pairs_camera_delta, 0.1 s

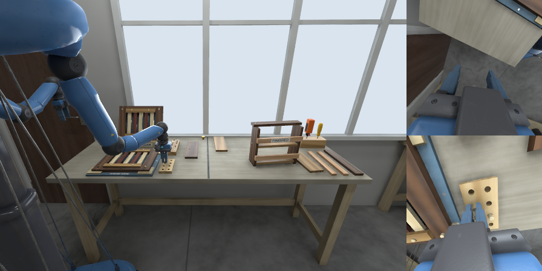R -250 161 1200, 1 92 38, 100 0 -1, 10. L -923 -123 1234, 0 90 43, 23 42 -88, 63. Base. Camera 648, 0 -92 -38

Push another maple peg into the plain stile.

R: position x=+0 y=-3 z=-1 grip=-10 | L: position x=+0 y=+0 z=+0 | base forward=+0 left=+0 turn_left=+0.0
